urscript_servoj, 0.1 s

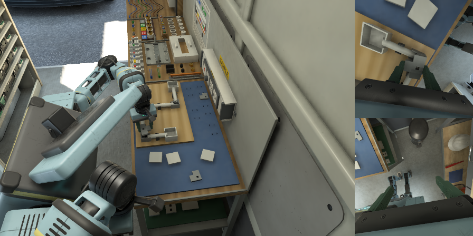R joints 28 130 49 114 -37 102 -130, 330 -278 339, 0 0 -100, 0 -100 0, 110. L joints 129 67 -82 134 100 -97 -10, 384 276 89, 1 0 -100, -98 -22 0, 47. Torso joints 299. Base. Camera 417 -559 1009, 10 69 -72, 99 -13 1
servoj([0.4850, 2.2672, 0.8477, 1.9819, -0.6392, 1.7761, -2.2728]) # right
rq_move(0) # right
servoj([2.2535, 1.1657, -1.4385, 2.3302, 1.7431, -1.6959, -0.1746]) # left
rq_move(147) # left
set_torso([0.299])
set_base([0.000, 0.000, 0.0000])

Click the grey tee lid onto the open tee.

servoj([0.4826, 2.2662, 0.8460, 1.9857, -0.6416, 1.7729, -2.2722]) # right
servoj([2.2284, 1.3156, -1.4199, 2.3051, 1.7249, -1.7152, -0.4070]) # left
rq_move(170) # left
set_torso([0.301])
